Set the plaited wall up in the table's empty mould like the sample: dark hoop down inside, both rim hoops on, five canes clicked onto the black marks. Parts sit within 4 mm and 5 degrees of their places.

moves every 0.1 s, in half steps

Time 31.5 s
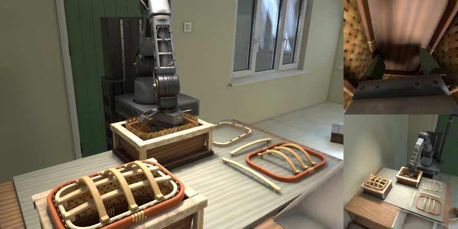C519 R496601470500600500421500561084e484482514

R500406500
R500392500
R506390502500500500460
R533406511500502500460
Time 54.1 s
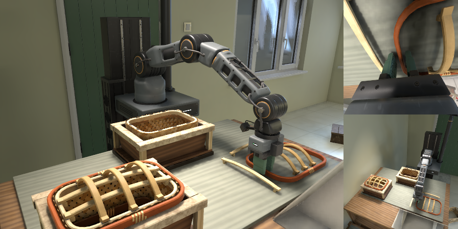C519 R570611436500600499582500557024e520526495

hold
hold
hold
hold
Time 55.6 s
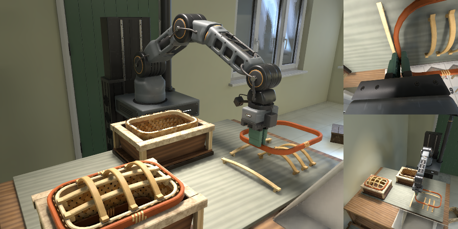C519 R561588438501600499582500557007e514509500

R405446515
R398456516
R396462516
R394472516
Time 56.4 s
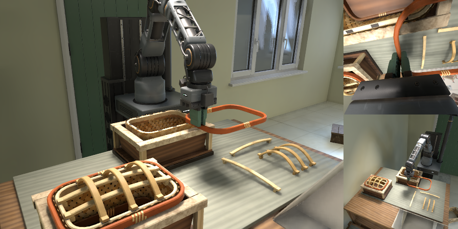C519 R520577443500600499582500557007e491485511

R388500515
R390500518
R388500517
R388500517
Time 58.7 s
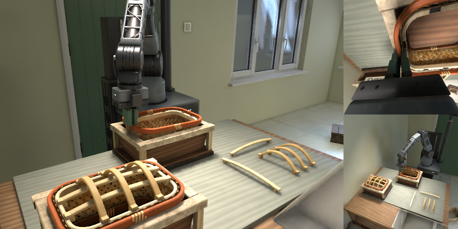C519 R469579449497600497582505558007e472479518

R496514500504500496500
R498514500502500494500
R500514500502500494500
R502510500
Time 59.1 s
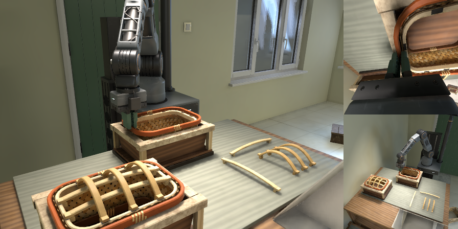C519 R468582449500600500582500558007e471480515

hold
R502504500
hold
R502504500498500500510
R502502500498500500506
R502500500498500500509
hold
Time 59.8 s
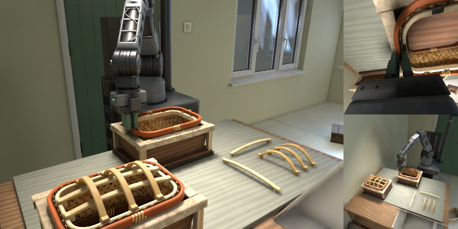C519 R468582449500600500582500558013e471480515

hold
hold
hold
hold
R500482500
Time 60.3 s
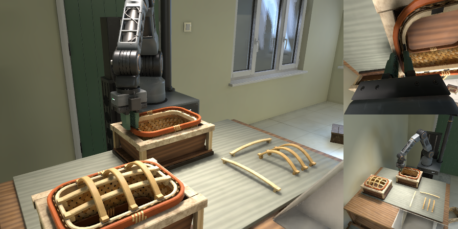C519 R469582449500600499582500558016e471480516

R504468506500500500484
R513466533
R527476562
R536486583
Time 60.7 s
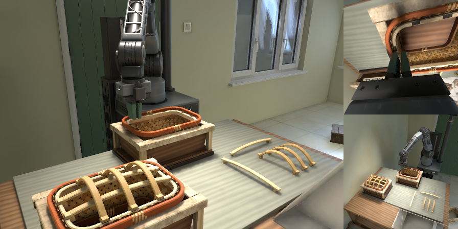C519 R472575457500600499582501558002e472476524

R539494591
R541500593
R539502589
R531508571
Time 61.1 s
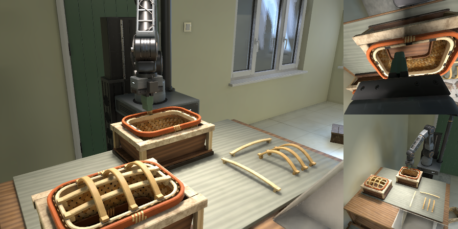C519 R480575476500600499582501558000e474471539

R522516550
R512526527
R505530508
R500530500
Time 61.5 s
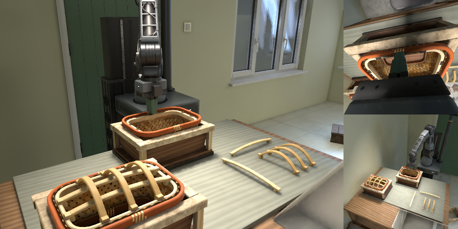C519 R482581481500600499582500558000e475471541

R500526500
R500518500
R500510498
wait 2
R500492498
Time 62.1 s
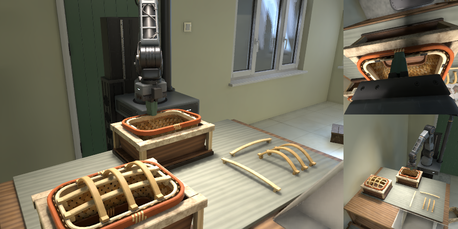C519 R482582481500600500582500558000e475471539

R502474494
R518464471
R536466447
R552480424
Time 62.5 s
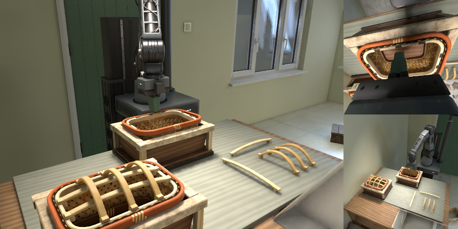C519 R486576476500600499582500558000e476471539

R559492414
R561500412
R559502414
R550506428
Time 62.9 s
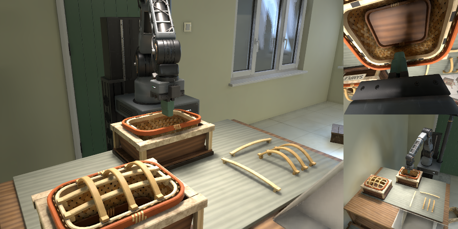C519 R498575458500600500582500558000e481476524

R536514447
R518522471
R507530490
R500530500
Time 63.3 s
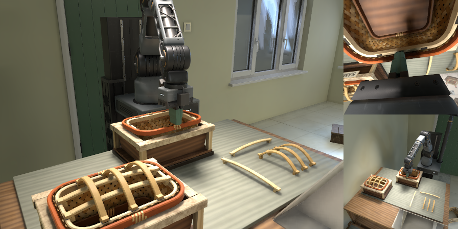C519 R503580451500600500582500558000e484480517

R500528502
hold
R498510502502500500500
hold
hold
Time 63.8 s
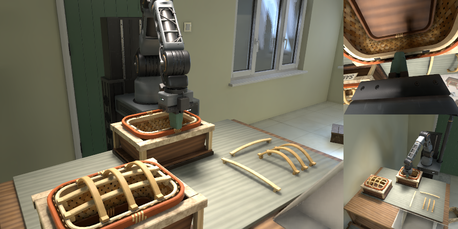C519 R504582451501600499582500558000e484481515

R498492502
R495474508
R480462529
R462464553
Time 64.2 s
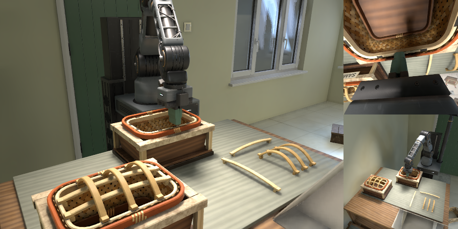C519 R502578453500600500582500558000e483479519

R448478574
R443492584
R441500588
R441502586
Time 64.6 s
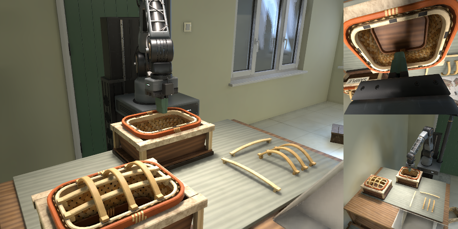C519 R490575470501600499582500558000e477472534

R450506572
R462514553
R480524529
R493530510
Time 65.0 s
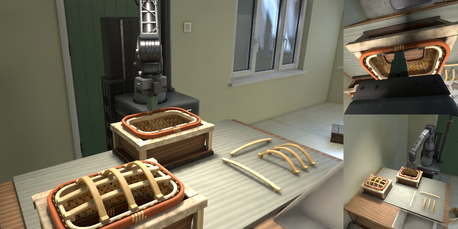C519 R482578481501600499582500558000e475470543

R500532500
R500526500
R500516500
hold
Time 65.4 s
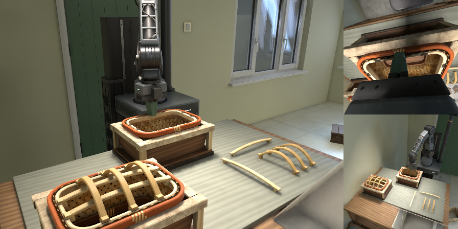C519 R482582481500600500582500558000e475471539

hold
R500492500
R504474494
R520462471
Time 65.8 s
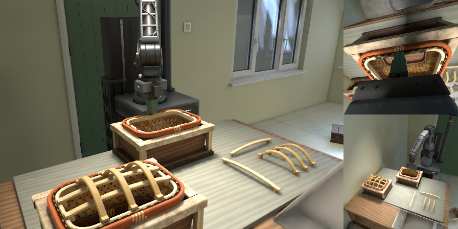C519 R483579480500600500582500558000e475471541

R536466447
R550482426
R559494414
R561498412
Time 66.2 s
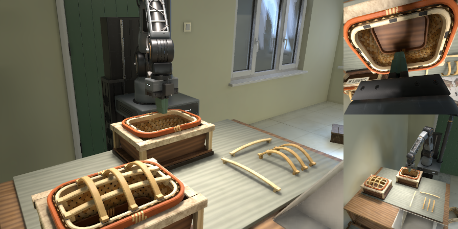C519 R494575465500600500582500558000e478473532

R559500416
R550506428
R536514447
R520524469
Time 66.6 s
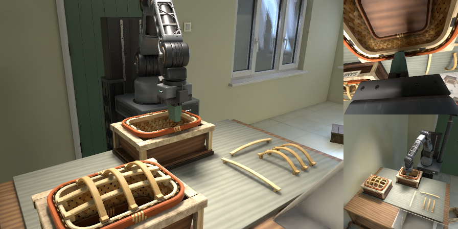C519 R503577451500600500582500558000e483479519

R507530490
R500530500
R498526500
R498516500
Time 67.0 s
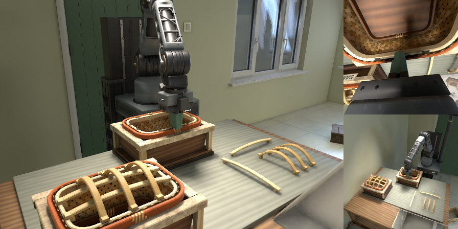C519 R503582451500600500582500558000e484481515

hold
hold
R500490502
R504474498500500500536
R531464488
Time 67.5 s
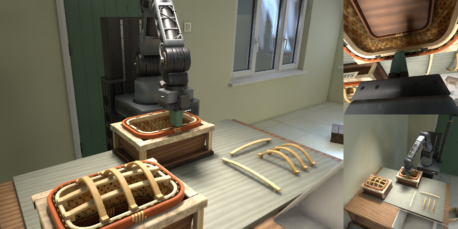C519 R504579450500600500582500558000e484480516

R562466479
R589480471
R599494465
R603500464
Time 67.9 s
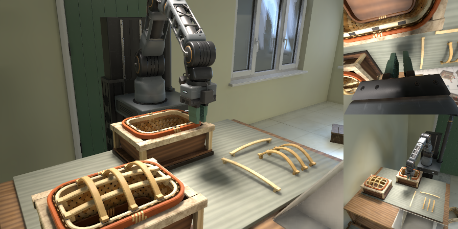C519 R523575444500600500582500558019e491484513

R605502464500502500500
R603504464
R597514465
R580546472
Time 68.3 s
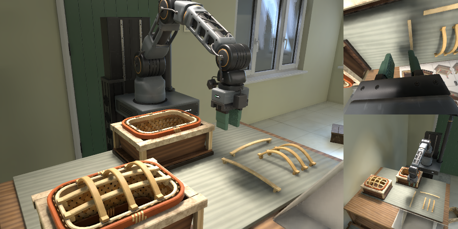C519 R544577437500600500582500557036e502494505

R562576479
R548592482
R539588483
R529566490
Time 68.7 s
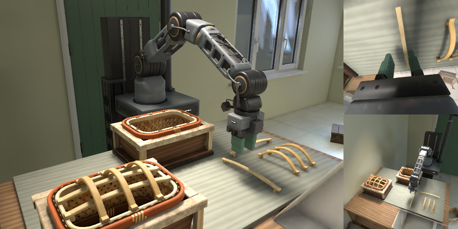C519 R553593434500600500582500557036e510508498

R519542493
R508520497
R504510498
hold
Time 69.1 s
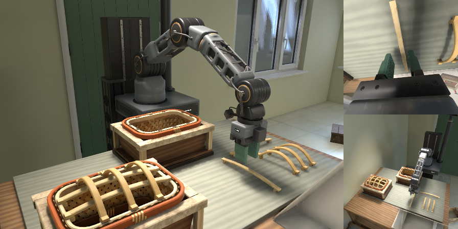C519 R556599433500600500582500557036e512513496

hold
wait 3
R507514492500500500492
R513530485500500500488
R515540485
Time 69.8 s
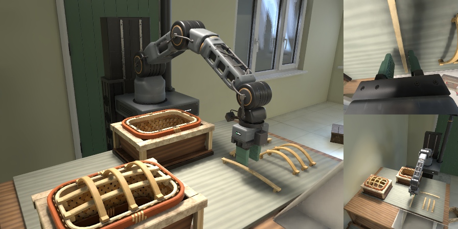C519 R556601432500600500582500557036e513516495

R511538489
R504534494
R502530498
R500518500
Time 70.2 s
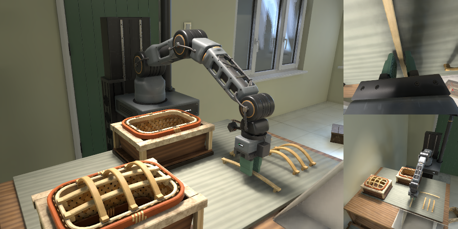C519 R558609430500600500582500557024e515522493

hold
hold
R500500500500500500476
hold
hold
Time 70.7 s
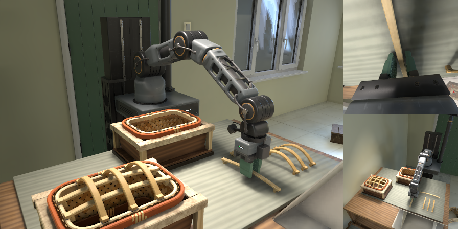C519 R558610430500600500582500557020e515523492

hold
hold
hold
hold
hold
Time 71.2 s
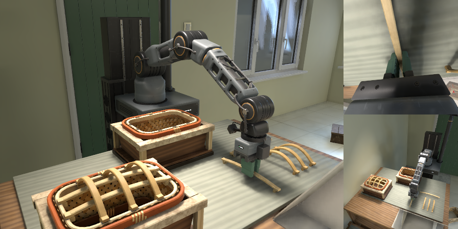C519 R558610430500600500582500557011e515523492

R500482500
R498462500
R494444504500494500500
R485434509500486500500
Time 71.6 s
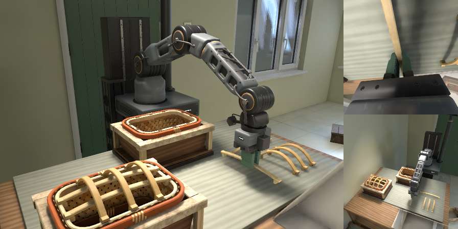C519 R558604431500600500581500558011e514519494

R475420512500476500500
R467414515500468500500
R465412517502464500500
R464412519502462502500
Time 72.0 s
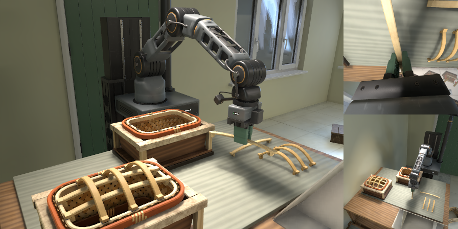C519 R551584434501600500565500576011e508505499

R462414519500462502500
R460418521500464500500
R454426523500464500500
R452436524502464500500
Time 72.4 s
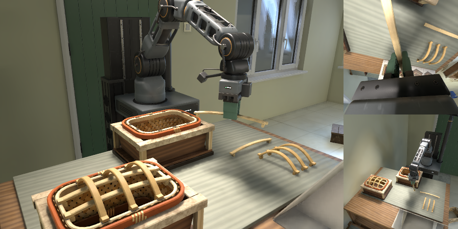C519 R543569438501600499545500589011e501492507

R446444528502462500500
R439452531500462500500
R433462535500464502500
R429470537500464502500
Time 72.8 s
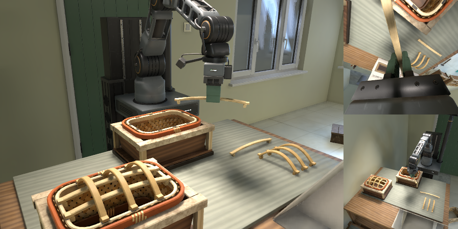C519 R529558445500600499516501599011e493483516

R425480538502464500500
R421490540502464500500
R425500538500462500500
R431506535500462502500
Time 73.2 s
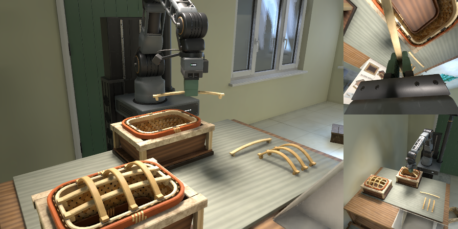C519 R513557453501600499489501599011e485476525

R439512531500464502500
R448518526500464500500
R450532526500462500500
R448548526500464500500
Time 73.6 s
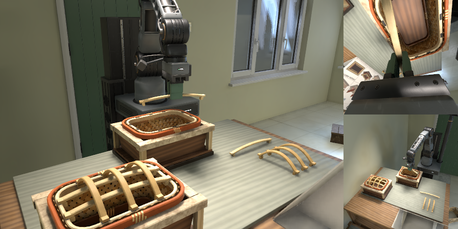C519 R503561458501600499466501594011e480473531

R458562521500466500500
R471568514500468500500
R485556507500476502500
R494538504500484502500
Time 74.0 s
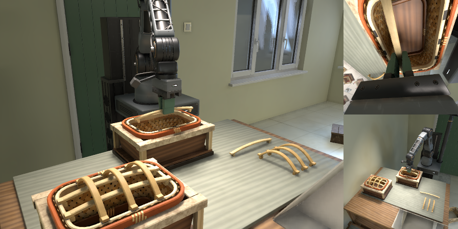C519 R496574462500600500446501584011e479474528

R500518500500492500500
R500508500
R500502498
R500500500500500500500
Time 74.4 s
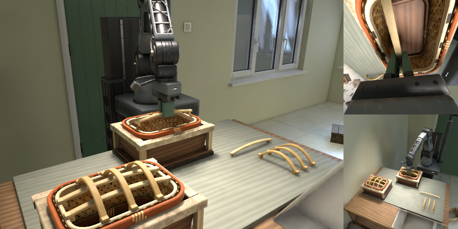C519 R496576462500600500443501582011e480475527

hold
hold
R500500500
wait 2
R502508504500498500500
R504514506
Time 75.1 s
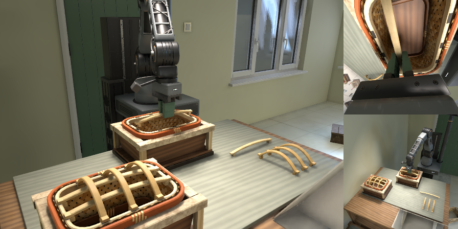C519 R496577462500600500442500582011e480475527

R504518506
R502518502
R500520500
R500520500
